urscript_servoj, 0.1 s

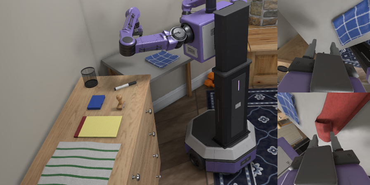R joints 101 41 64 86 -13 -89 14, 494 -104 131, -41 47 -78, 52 -59 -62, 43. L joints 127 80 67 123 -38 -122 49, 422 356 230, 1 0 -100, -57 -82 -1, 49. Torso joints 634. Base. Camera -1177 1185 1093, 74 -36 -57, -52 -84 -14
servoj([1.7617, 0.7166, 1.1202, 1.4986, -0.2264, -1.5613, 0.2422]) # right
rq_move(138) # right
servoj([2.2230, 1.4001, 1.1675, 2.1434, -0.6551, -2.1287, 0.8616]) # left
rq_move(121) # left
set_torso([0.634])
set_base([0.000, 0.000, 0.0000])

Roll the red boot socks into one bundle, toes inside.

servoj([1.9802, 0.7028, 1.0626, 1.7216, -0.4923, -1.4627, 0.4833]) # right
rq_move(123) # right
servoj([2.2266, 1.4021, 1.1685, 2.1436, -0.6486, -2.1353, 0.8644]) # left
set_torso([0.632])
set_base([0.000, 0.000, -0.0003])
